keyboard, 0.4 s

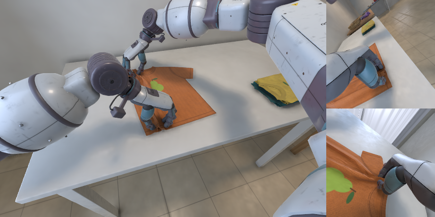R -139 404 654, 0 100 0, -93 0 -36, 7, tips 23 50 147, 30 74 151, 6 81 152. L -14 402 312, 1 100 0, -93 1 -36, 31, tips 21 -33 152, 30 -83 154, 6 -85 154. Base. Head -30 46. Camera 1222, 0 72 70, 100 0 0

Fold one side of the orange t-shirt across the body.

R> f2 s1 z11 thumb -2 -11 4 index 0 4 2 middle 0 0 2 L> r2 z11 thumb 0 3 0 index 0 -2 0 middle 0 -1 0
